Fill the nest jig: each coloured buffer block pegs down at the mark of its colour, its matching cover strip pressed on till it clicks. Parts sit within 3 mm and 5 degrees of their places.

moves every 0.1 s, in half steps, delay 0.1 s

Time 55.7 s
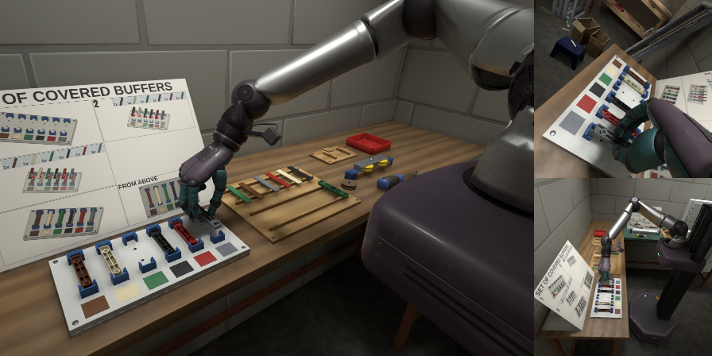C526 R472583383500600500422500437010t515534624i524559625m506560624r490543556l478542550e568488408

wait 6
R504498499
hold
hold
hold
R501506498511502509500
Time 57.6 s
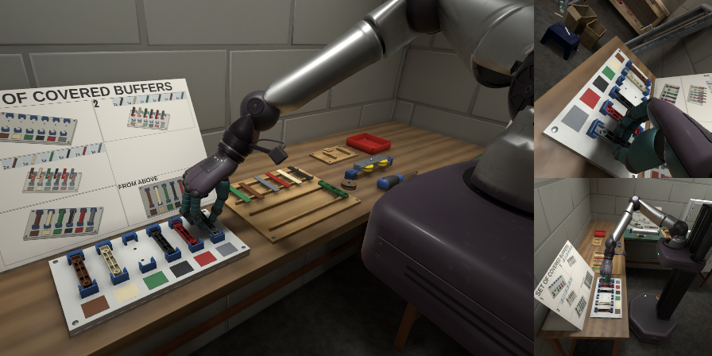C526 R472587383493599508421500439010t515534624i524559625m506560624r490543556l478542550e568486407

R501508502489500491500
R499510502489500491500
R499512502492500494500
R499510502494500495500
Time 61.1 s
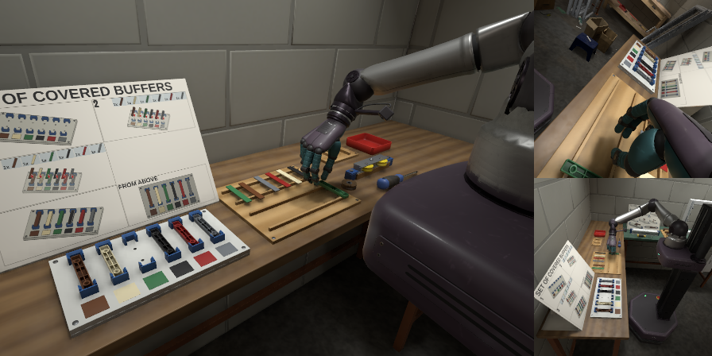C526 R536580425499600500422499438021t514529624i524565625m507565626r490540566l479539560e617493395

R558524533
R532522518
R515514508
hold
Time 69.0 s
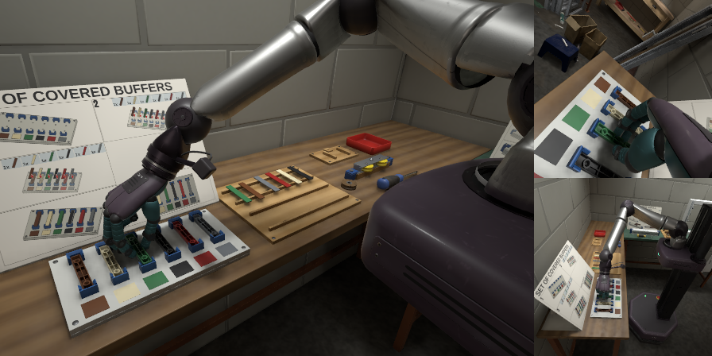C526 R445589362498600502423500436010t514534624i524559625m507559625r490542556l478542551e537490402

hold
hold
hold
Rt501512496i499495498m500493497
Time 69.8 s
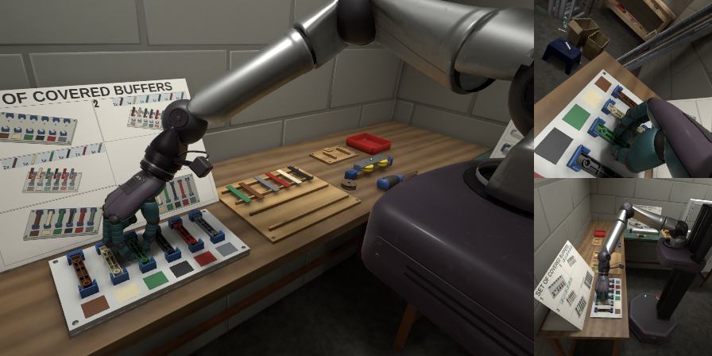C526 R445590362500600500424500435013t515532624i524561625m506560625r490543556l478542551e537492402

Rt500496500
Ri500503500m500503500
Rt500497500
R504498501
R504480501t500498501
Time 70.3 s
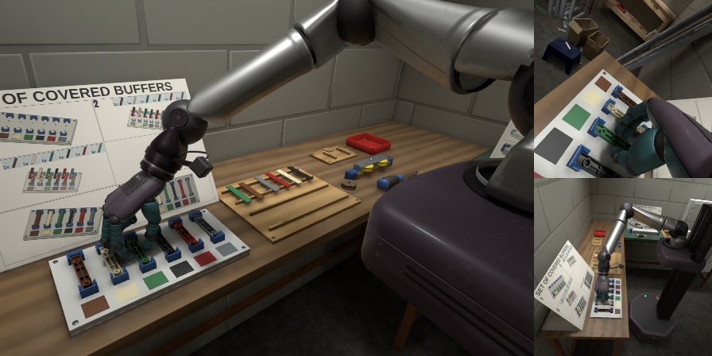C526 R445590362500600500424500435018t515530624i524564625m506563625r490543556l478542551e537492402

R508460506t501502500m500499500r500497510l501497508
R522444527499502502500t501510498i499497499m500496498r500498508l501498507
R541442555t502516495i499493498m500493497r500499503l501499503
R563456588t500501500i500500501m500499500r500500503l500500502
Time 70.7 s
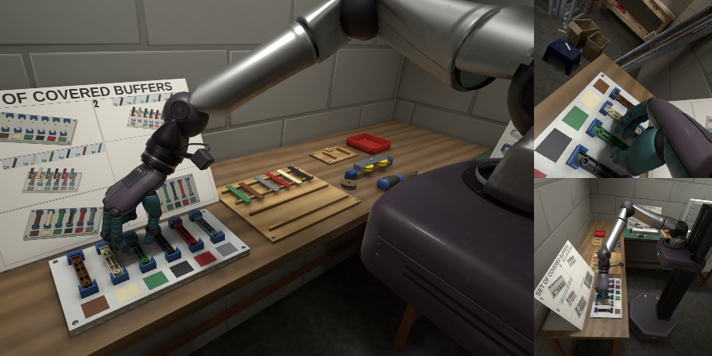C526 R447584364500600500423500436013t516534623i523563624m506561624r490540564l479539558e542488403

R579474608498502501500t499493502m500504502r500500502
R587488620497502503500t499490503
R590496624i500501500r500500501l500500501
R593498625
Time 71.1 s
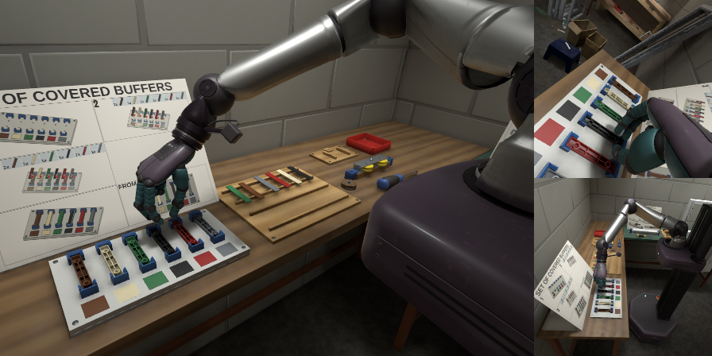C526 R457580378499600500423499436016t515532624i524564626m506563625r490541565l478539559e555488406

R593500625499500502500e603540512
R593498625
R593500625498502501500
R587502620498502501500
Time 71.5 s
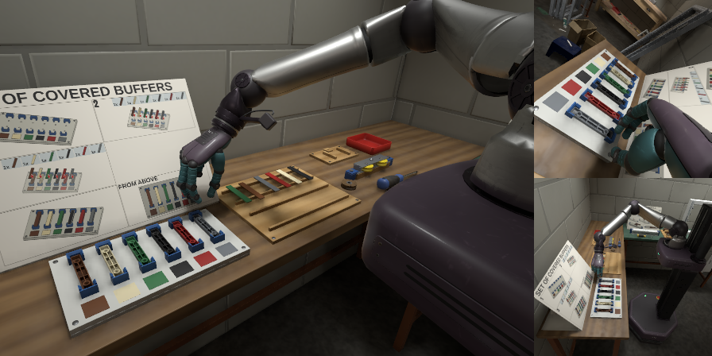C526 R471580398497600498423497437019t515530624i524564625m506564625r490540566l478539559e572494409

R580510610
R561526582
R540538553
R522532525500500500500
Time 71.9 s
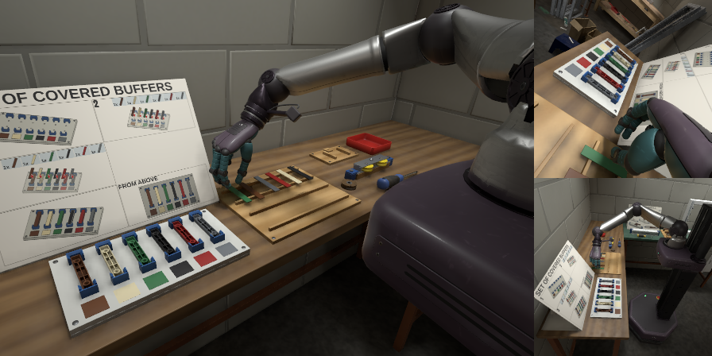C526 R483581416497600497422496438019t515530624i524564625m506564625r490540566l478539559e581499409

R511520509
hold
R502502499
hold
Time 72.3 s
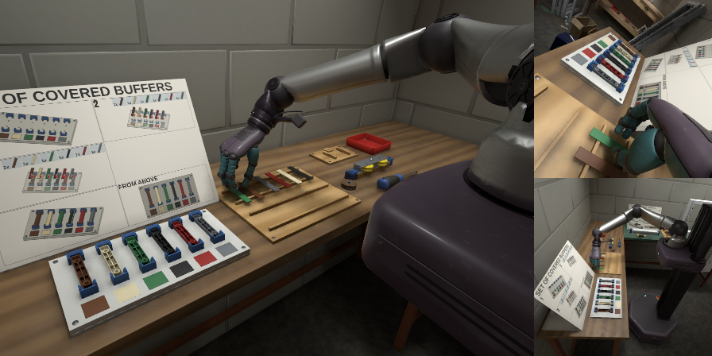C526 R486586420497600497422496438019t515530624i524564625m506564625r490540566l478539559e582502409

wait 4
R499498498
hold
hold
R499512498
R499524498
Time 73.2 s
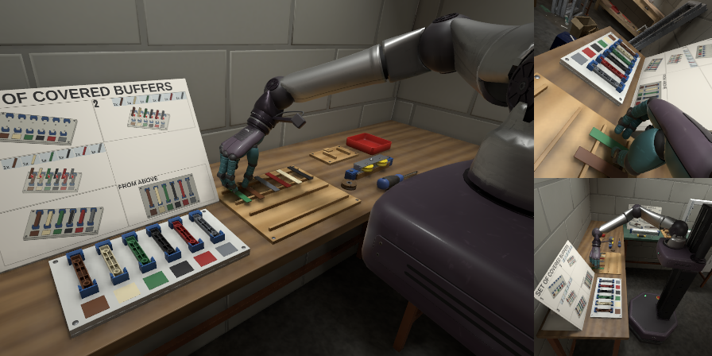C526 R486586420497600497422496438019t515530624i524564625m506564625r490540566l478539559e582502409

R497530497
R498528499
R498518499
hold
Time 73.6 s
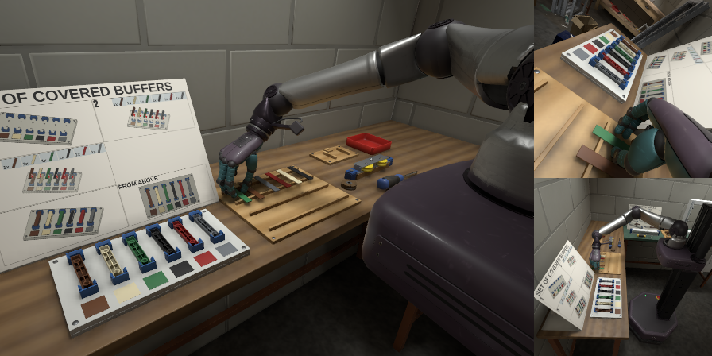C526 R485590420497600497422496438019t515530624i524564625m506564625r490540566l478539559e581504409

hold
Rt500504500i500495500m500495500
hold
Rt500504500i500495500m500495500
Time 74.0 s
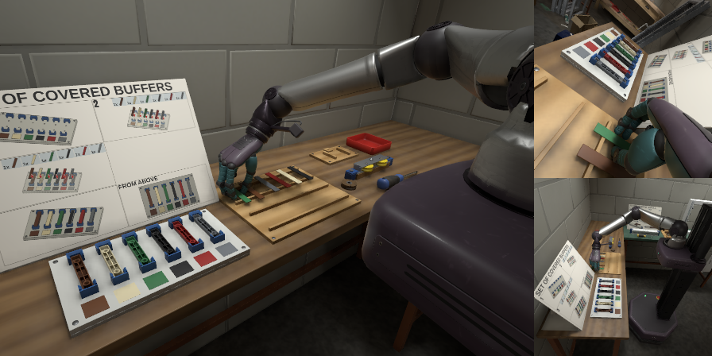C526 R485591420497600497422496438015t515532624i524561625m506561625r490540566l478539559e580505409

Rt500502500i500499500m500499500
Rt501507498i499497499m500498499r500500499l501500499
Rt501513496i499495498m500495497r500500497l501500497
R502496499t501514495i499494498m499494497
R501478498t501514496i499492498m499493497r500500497e506498500
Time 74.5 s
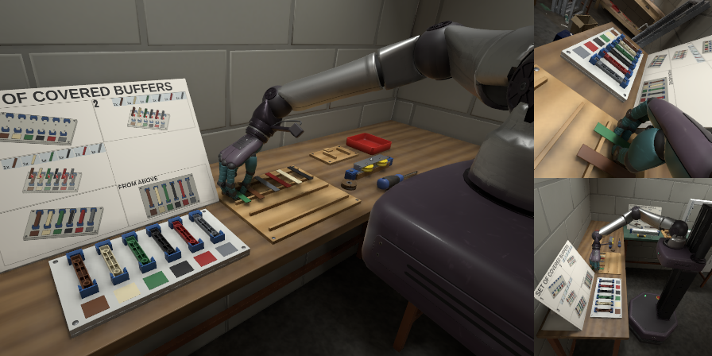C526 R485591420497600497422496438011t515534624i523560625m507560625r490540564l479539557e580505409

R498458492r500500497l501501498e510480497
R483442472i499492497l501501498e501466498
R466440447r500500497l500501498e489458499
R444452416
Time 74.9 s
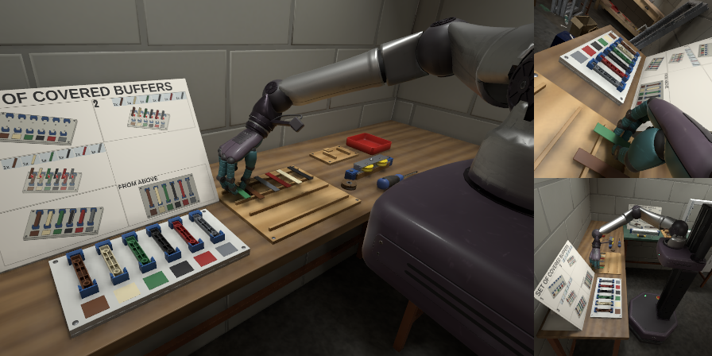C526 R484585418497600497422496438011t515534624i524559625m506559625r490540561l479540555e581501409

R427472394t501514495r500501497l500500498
R419490380
R416496375i499494498r500501498l500501498
R415496373
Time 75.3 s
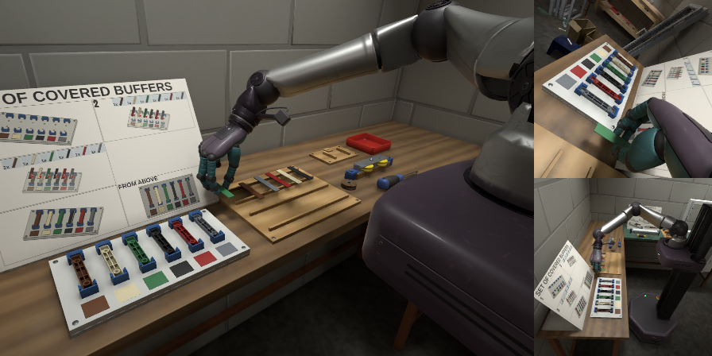C526 R473581402497600497422496438010t515534624i524559625m506559625r490541558l479540553e572495409

R414496371
R414498371r500501499l500501499
R417500372e401478483
R419500378
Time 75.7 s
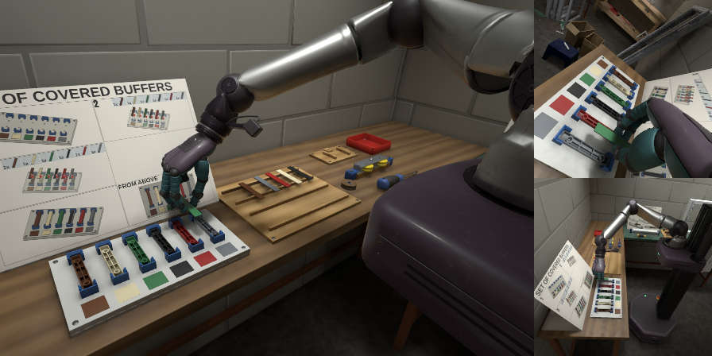C526 R459581382497600497422496438010t515534624i524559625m506559625r490542557l478542551e557490407

R428504388
R443516412
R461528438
R480526466
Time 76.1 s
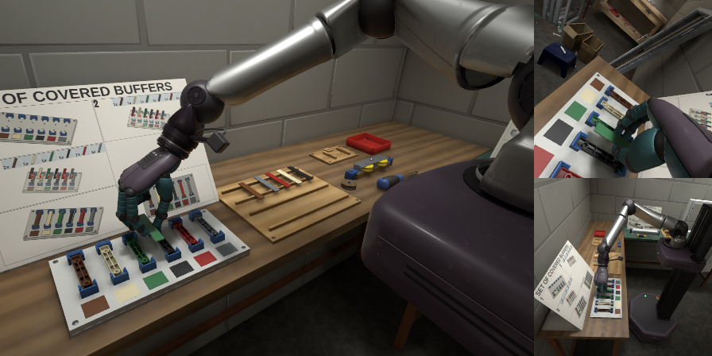C526 R448582365497600497422496437010t515534624i524559625m506559625r490542556l478542551e543489403

hold
hold
hold
hold
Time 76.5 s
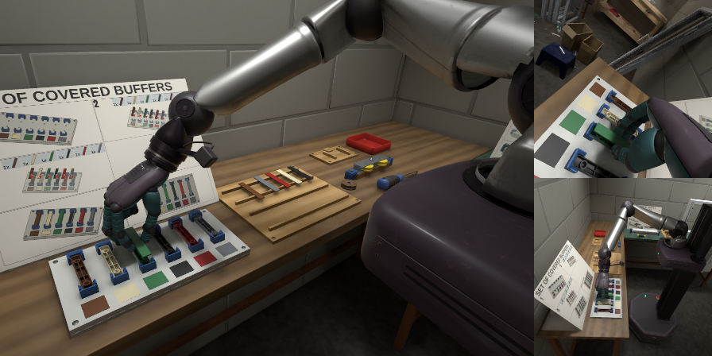C526 R446585362497600497422496438010t515534624i524559625m506559625r490542556l478542551e541490403

hold
hold
R504498501
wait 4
R502506499
R499514498500502500500
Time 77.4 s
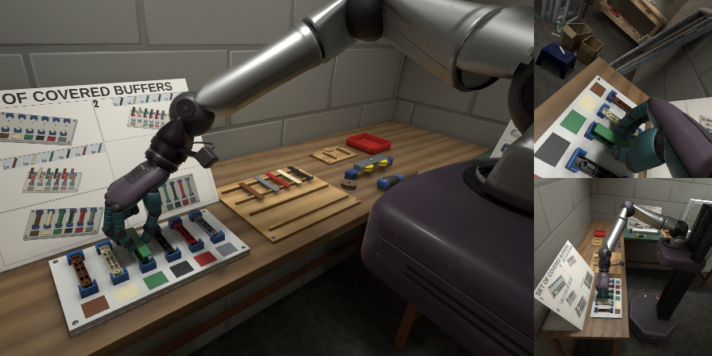C526 R446585362497600497422496438010t515534624i524559625m506559625r490542556l478542551e541490403

R499520498
R499520498
R502516499
R502510499t501511497i499495498m500495498r500501499
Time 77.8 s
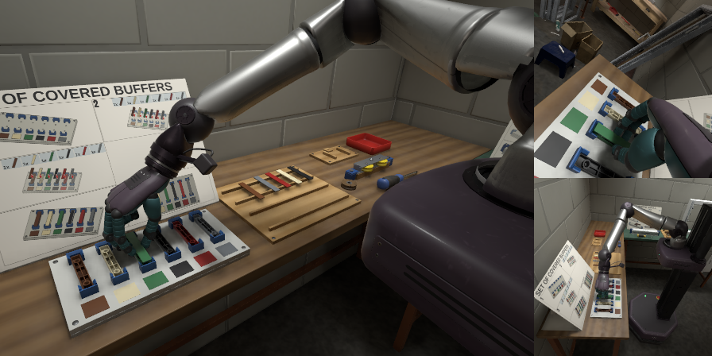C526 R445588362497600497422496438010t515534624i524559625m506559625r490542556l478542551e540492403

Rt500504499i500498499m500498499r500501500
R502502499t500499500i500501500m500501500r500499500
Rt500497500i500503500m500503500r500499500
Rt500497500i500503500m500503500
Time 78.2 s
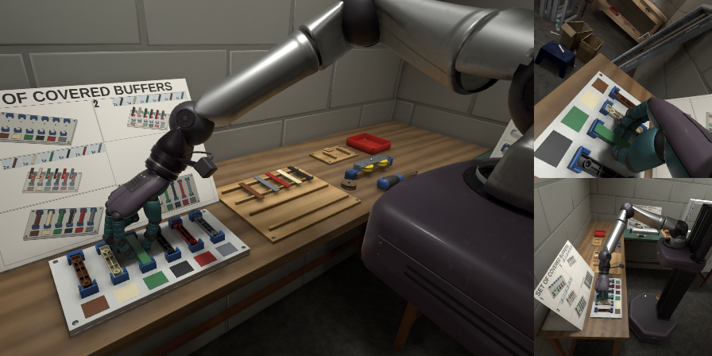C526 R445589362497600497421496438013t515532624i524560625m506560625r490542556l478542551e540492403

hold
Ri500502500m500502500r500499502l500499501
hold
R502496499
R502488499l500500501
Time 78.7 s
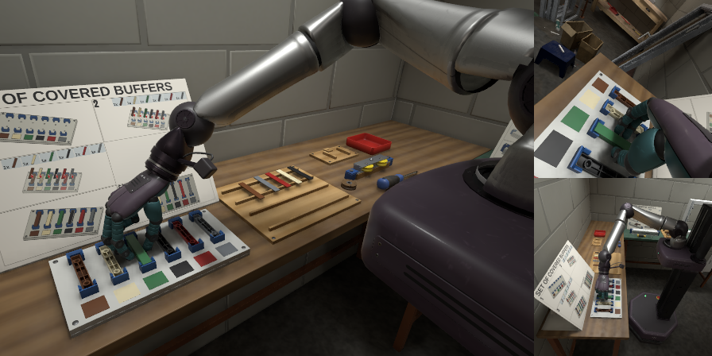C526 R445589362497600497421496438018t515530624i524563625m506564625r490541558l478541552e539492403

R502480499t500505500i500496500m500495500r500499508l501498508
R504476499503498497500
R504476499507498494500i500496500m500495500
R503482497t501500500i499500500m500499500
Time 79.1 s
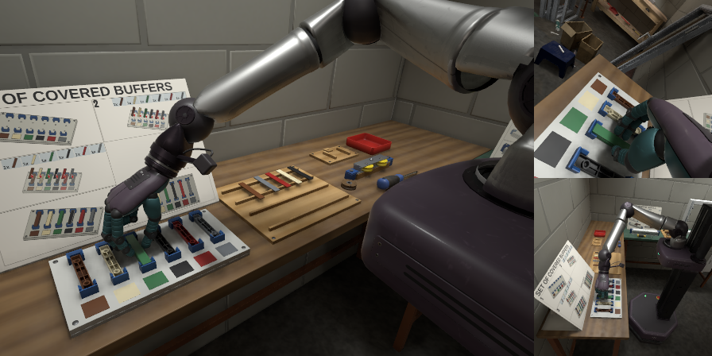C526 R445587362497600498422497438011t515534624i524560625m506560625r491540565l479539559e539489402

Rt501505498i499498499m500498499r500501500l500500499
Rt500502500i500497500m500498500l501500500
Rt500503499i500498500m500498499l500500499
Rt499501501i500498501m500497501l500500501
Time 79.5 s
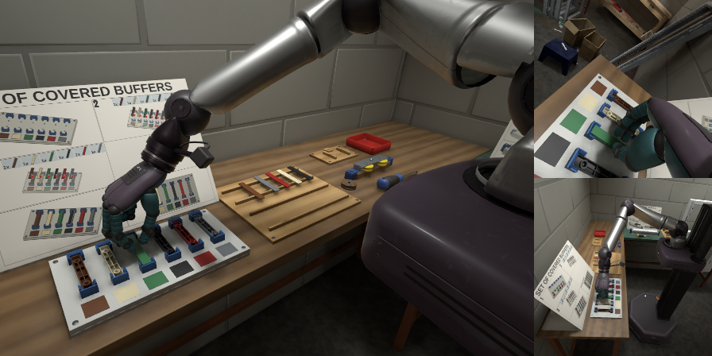C526 R446585362499600500422500437006t516537623i523558625m506558625r491540566l479539559e538487401

R502498499t500502501i500496501m500496501
Ri500496500
Rt500504500i500494499m500495499
Rt500502499i500498499m500498499
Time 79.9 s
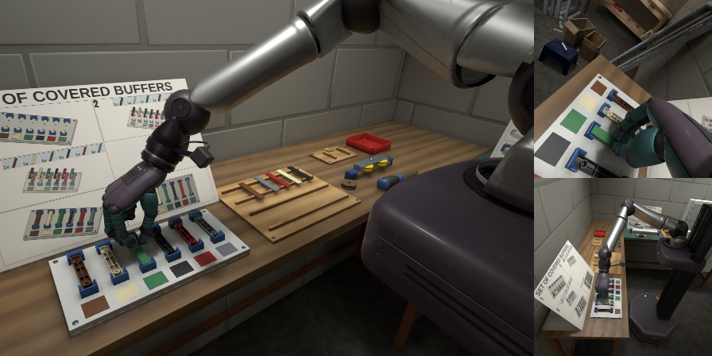C526 R446585362500600500422500437000t515539625i524555626m506554626r491541566l479539560e538487401

Rt500507498i499496499m500497498l500500499
R502504499t501511496i499494498m500495497r499500497l501500497
R502510499t501513495i499493498m500494497
R502518499t500504498i500497499m500498499r500500497l501501497
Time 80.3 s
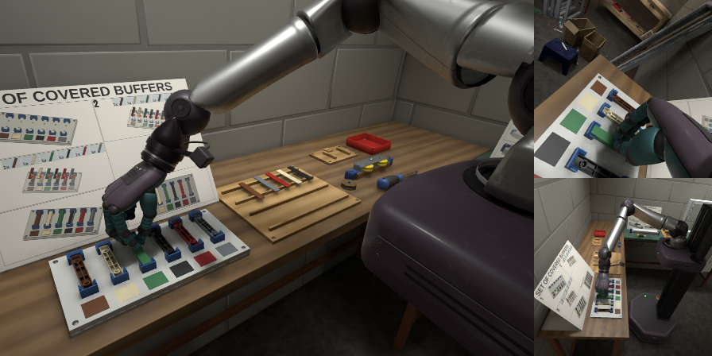C526 R446586362500600500422500437000t515543623i524551625m507550624r490541563l479539558e538487401

R502524499t500501500i499499500m500499500r500500497l501500497
R504530501l500500498
R504536501t501507498i499498499m499497499r500501498l500501498
R504536501t502512495i499495498m499494497r500501498
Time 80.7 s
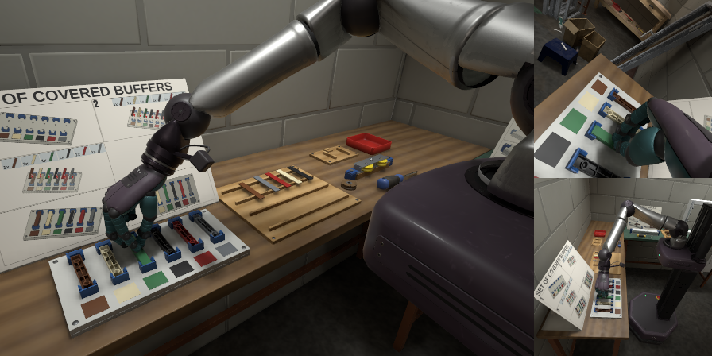C526 R445587362499600500422499438000t515542624i523549625m507551625r490540561l479539555e537488401

R504536501r500501498l500501498
Rr500501497l500501498
hold
hold
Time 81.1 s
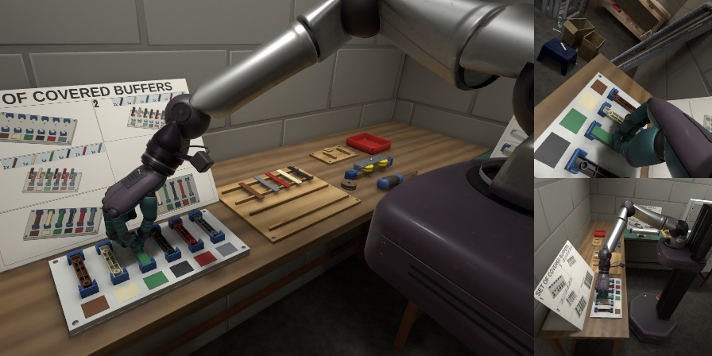C526 R445587362499600500422499438000t515542623i523549624m506549624r490542558l478541553e537489401

R507514502r499501498l500501499
R507494502
R510476505
R517460514i498496498
R531454535t501505498i499500499m500501499r500499502l501499501
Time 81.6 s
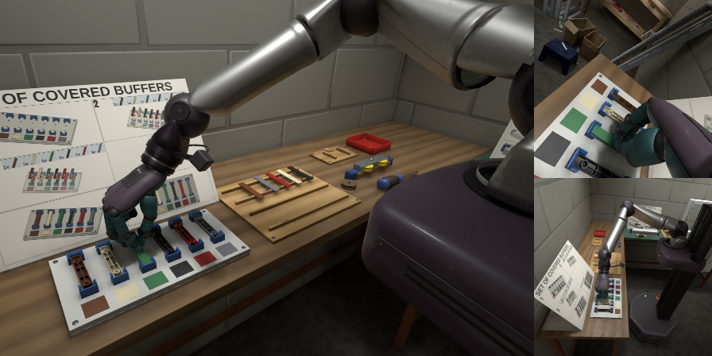C526 R446586363500600500422500437000t515543623i524550625m506549624r490543556l478542551e538488401

R551462560t500494501i501509501m500509501r500499503l501499503e574498524
R568478584498500501500t500486501i501514501m500515501r501498508l501498505e597516532
R582488601r500499505l500499503
R588496610497500503500i500508500m500508501l500499502
